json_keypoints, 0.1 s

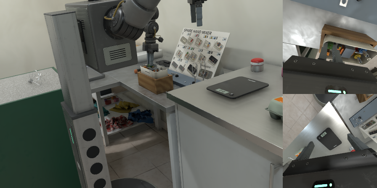R 380 -259 400, 0 0 -100, 46 89 0, 110. L 396 216 128, -14 0 -99, 0 -100 0, 17. Base. Camera -366 -1213 568, 40 84 -36, 88 -47 -12
{"right": {"points": [379.7, -259.1, 519.6, 350.3, -317.3, 399.7, 409.7, -201.6, 399.5]}, "left": {"points": [412.5, 215.7, 247.1, 396.0, 197.4, 128.3, 396.1, 234.0, 128.3]}, "base": [0.0, 0.0, 0.000]}

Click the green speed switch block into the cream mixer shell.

{"right": {"points": [379.9, -259.2, 519.5, 350.5, -317.4, 399.6, 409.8, -201.7, 399.4]}, "left": {"points": [412.6, 215.7, 241.0, 396.1, 205.7, 122.1, 396.2, 225.7, 122.1]}}
